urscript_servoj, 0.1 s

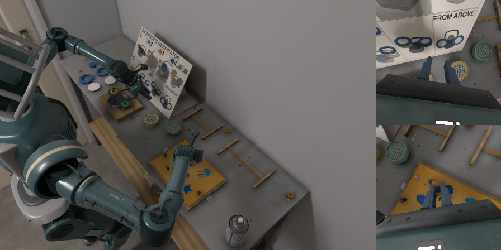R joints 80 68 -98 108 -101 39 2, 504 -254 66, 44 37 -82, 65 -76 0, 12. L joints 95 42 -107 106 -115 54 51, 537 124 105, 47 -21 -86, -40 -92 0, 30. Torso joints 420. Base. Camera 83 -772 1049, 39 51 -77, 79 -62 0
servoj([1.3979, 1.1820, -1.7175, 1.8837, -1.7604, 0.6831, 0.0414]) # right
rq_move(226) # right
servoj([1.6501, 0.7245, -1.8690, 1.8540, -2.0125, 0.9368, 0.8980]) # left
rq_move(184) # left
set_torso([0.420])
set_base([0.000, 0.000, 0.0000])

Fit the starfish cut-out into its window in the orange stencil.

servoj([1.3771, 1.2369, -1.7160, 1.9641, -1.6691, 0.6828, -0.1429]) # right
rq_move(254) # right
servoj([1.6478, 0.8225, -1.8589, 1.8468, -2.0343, 0.9724, 0.9586]) # left
